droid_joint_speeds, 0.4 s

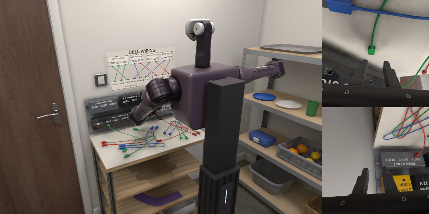R joints 68 102 -92 126 -17 -15 90, 486 -365 212, 75 15 -64, -19 98 1, 26. L joints 47 5 -61 59 -15 -87 110, 642 83 66, 45 48 -76, -73 68 0, 31. Torso joints 786. Base. Camera -782 688 792, 82 -45 -36, -49 -87 -2

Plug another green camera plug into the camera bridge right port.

[0.00, 0.00, 0.00, 0.00, 0.00, 0.00, 0.00, 0.77, 0.07, -0.08, -0.03, -0.23, 0.04, 0.13, -0.03, 0.72, 0.000, 0.000, 0.000, 0.000]
